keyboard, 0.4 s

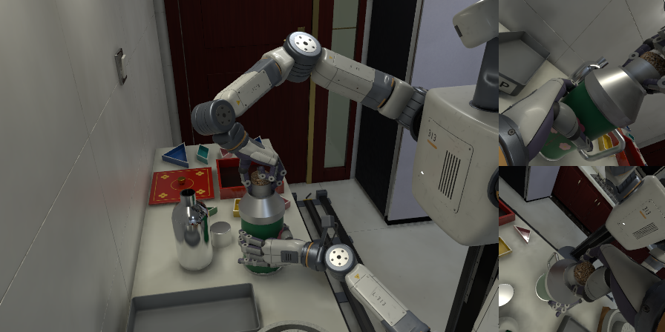R 9 508 835, 0 100 0, 95 0 30, 41, tips 15 19 124, 24 76 125, 6 75 125, -9 40 61, -21 40 55. L 8 637 830, -42 9 90, 91 0 42, 96, tips 2 16 119, 21 -100 123, 4 -100 125, -14 -99 120, -31 -125 83. Base. Camera 750, -2 48 88, 100 4 0

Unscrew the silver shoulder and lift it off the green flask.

R> d1 r1 s1 q45 x15 index 0 1 0 middle 0 1 0 ring 0 1 -1 little -1 1 -3 L> x10
